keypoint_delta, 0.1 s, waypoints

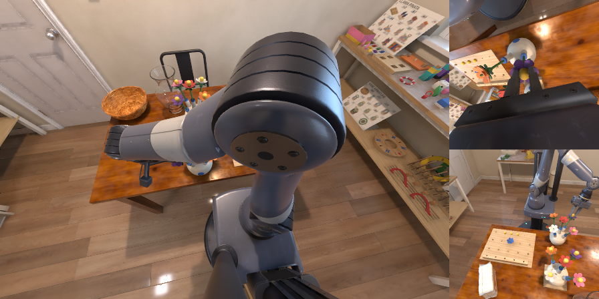R -180 495 250, 19 93 30, -96 25 -14, 20. Base. Head -8 60. Camera 745, 0 86 50, 100 0 0

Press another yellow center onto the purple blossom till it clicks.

R503510504480505495518495501 B500500500 E496499
